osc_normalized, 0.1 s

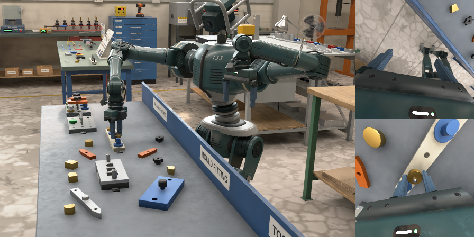R 483 -199 51, 1 1 -100, -96 -30 -1, 37. L 339 359 285, 0 0 -100, 0 -100 0, 110. Base. Camera 1603 1337 666, -67 -69 -27, -72 69 2

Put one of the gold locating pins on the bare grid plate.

[0.001, -0.010, 0.113, 0.000, 0.000, 0.000, 0.52, 0.000, 0.000, 0.000, 0.000, 0.000, 0.000, -1.00, 0.000, 0.000, 0.000]
